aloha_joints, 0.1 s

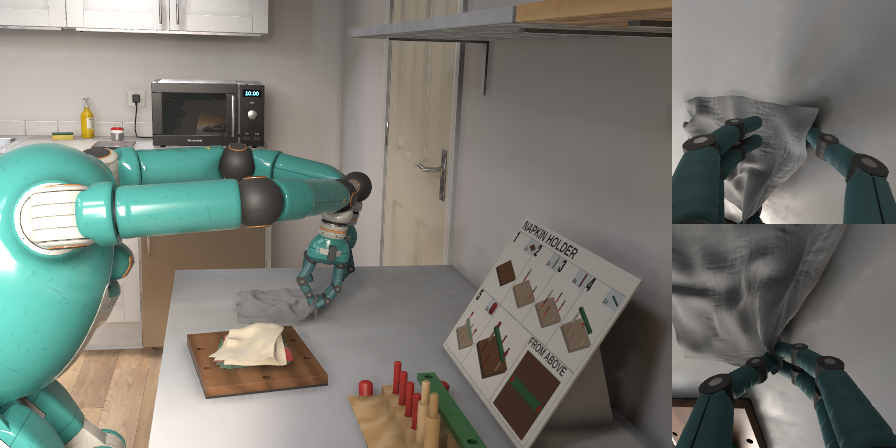R joints 122 31 -87 61 108 -89 55, 570 -4 37, -17 -1 -99, 99 0 -17, 0, tips 0 -15 144, 12 -2 145, -12 -2 146. L joints 119 41 -93 47 -66 97 30, 608 168 34, -32 1 -95, 95 1 -32, 48, tips 0 33 146, 12 -32 147, -12 -32 147. Torso joints 356. Base. Camera 305 -1546 559, 19 96 -22, 98 -18 3
[2.073, 0.713, -1.622, 0.813, -1.149, 1.699, 0.523, 0.38, 0.000, 0.033, 0.146, 0.012, -0.032, 0.147, -0.012, -0.032, 0.147, 2.122, 0.538, -1.517, 1.057, 1.878, -1.550, 0.956, 0.00, 0.000, -0.015, 0.144, 0.012, -0.002, 0.145, -0.012, -0.002, 0.146, 0.356, 0.000, 0.000, 0.000]

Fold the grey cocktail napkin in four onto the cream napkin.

[2.082, 0.757, -1.622, 0.901, -1.172, 1.637, 0.564, 0.38, 0.000, 0.034, 0.146, 0.012, -0.032, 0.147, -0.012, -0.033, 0.147, 2.157, 0.623, -1.547, 1.278, 1.781, -1.425, 1.099, 0.00, 0.000, -0.003, 0.139, 0.012, -0.011, 0.141, -0.012, -0.011, 0.141, 0.357, 0.000, 0.000, 0.000]
